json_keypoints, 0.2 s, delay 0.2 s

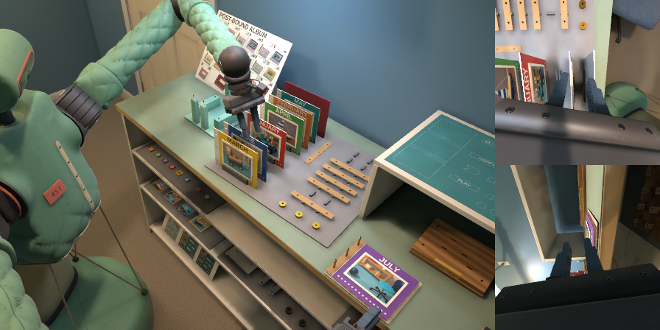R 1023 -178 857, 58 82 0, 13 -10 -99, 22. L 644 255 1014, 30 -23 -93, -71 -71 -5, 31. Base. Camera 822 -704 1758, -14 73 -67, 98 20 1
{"right": {"points": [954.0, -276.6, 857.8, 1020.4, -176.4, 878.0, 1025.8, -180.4, 836.7]}, "left": {"points": [607.9, 282.2, 1125.1, 625.6, 236.8, 1012.6, 661.5, 272.6, 1015.2]}, "base": [0.0, 0.0, 0.000]}

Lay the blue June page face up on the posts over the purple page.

{"right": {"points": [954.0, -276.3, 857.8, 1020.3, -176.2, 878.0, 1025.8, -180.2, 836.8]}, "left": {"points": [548.5, 325.0, 1125.1, 577.5, 277.4, 1015.8, 604.5, 320.4, 1016.1]}}
